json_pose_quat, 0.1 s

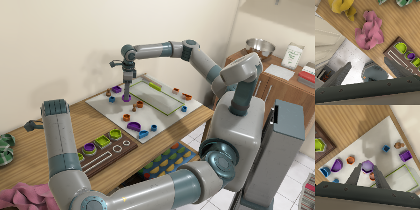R 641 -322 112, 1 0 -100, 43 -90 0, 45. L 553 368 226, -1 0 -100, 48 -88 0, 128. Base. Camera 86 917 1023, 23 -78 -58, -93 -36 11
{"right": {"position": [0.641, -0.322, 0.112], "rotation": [0.001, 0.976, 0.220, 0.003], "gripper": 0.045}, "left": {"position": [0.553, 0.368, 0.226], "rotation": [0.000, -0.969, -0.246, 0.003], "gripper": 0.128}, "base": [0.000, 0.000, 0.000]}

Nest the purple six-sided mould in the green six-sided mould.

{"right": {"position": [0.625, -0.256, 0.116], "rotation": [0.001, 0.983, 0.185, 0.002], "gripper": 0.035}}
